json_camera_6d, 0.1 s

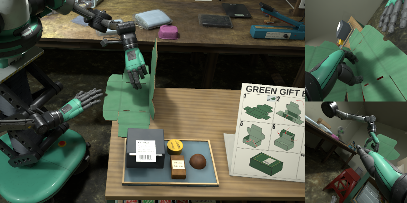R -275 42 1310, 47 27 84, 57 -82 -5, 29, tips 56 104 74, 27 142 99, 4 153 102, -18 145 98, -40 122 85. L -62 -82 1303, 28 73 62, -6 -63 77, 49, tips 15 -15 125, 24 -79 125, 6 -79 125, -10 -40 66, -21 -39 60. Base. Camera 1639, 6 -77 -64
{"right": {"position": [-0.275, 0.042, 1.310], "rotation": [-0.671, -0.505, 0.543, 0.572, -0.818, -0.054], "gripper": 0.029, "thumb": [0.056, 0.104, 0.074], "index": [0.027, 0.142, 0.099], "middle": [0.004, 0.153, 0.102], "ring": [-0.018, 0.145, 0.098], "little": [-0.040, 0.122, 0.085]}, "left": {"position": [-0.062, -0.082, 1.303], "rotation": [-0.959, 0.251, 0.129, -0.062, -0.635, 0.770], "gripper": 0.049, "thumb": [0.015, -0.015, 0.125], "index": [0.024, -0.079, 0.125], "middle": [0.006, -0.079, 0.125], "ring": [-0.010, -0.040, 0.066], "little": [-0.021, -0.039, 0.060]}, "base": [0.000, 0.000, 0.000]}

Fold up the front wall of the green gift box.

{"right": {"position": [-0.276, 0.042, 1.310], "rotation": [-0.671, -0.504, 0.544, 0.572, -0.819, -0.054], "gripper": 0.028, "thumb": [0.056, 0.104, 0.074], "index": [0.027, 0.144, 0.095], "middle": [0.004, 0.153, 0.103], "ring": [-0.018, 0.145, 0.097], "little": [-0.039, 0.122, 0.086]}, "left": {"position": [-0.058, -0.070, 1.312], "rotation": [-0.960, 0.248, 0.128, -0.061, -0.633, 0.772], "gripper": 0.049, "thumb": [0.015, -0.014, 0.125], "index": [0.024, -0.079, 0.125], "middle": [0.006, -0.079, 0.125], "ring": [-0.010, -0.040, 0.067], "little": [-0.021, -0.039, 0.059]}, "base": [0.000, 0.000, 0.000]}
